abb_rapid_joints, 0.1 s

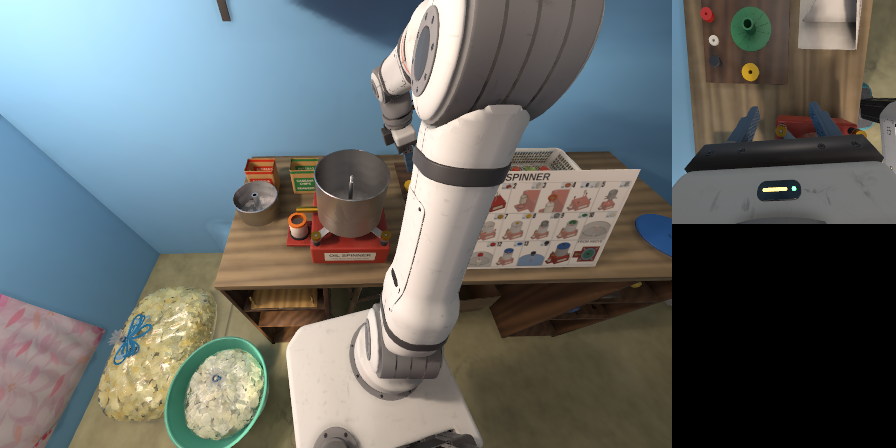R joints 14 12 109 -25 58 -85, 493 -194 255, -4 -36 -93, -99 10 0, 72. Torso joints 505. Base. Camera -5 132 689, 59 -15 -80, -24 -97 0
MoveAbsJ [14.3,11.8,109.0,-25.1,58.4,-85.2], vmax, fine, tool0;
g_MoveTo 72.1;
Set_torso [505.4];
Set_base [0.0,0.0,0.0];

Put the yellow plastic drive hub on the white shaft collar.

MoveAbsJ [17.3,18.8,105.7,-25.0,54.3,-85.3], vmax, fine, tool0;
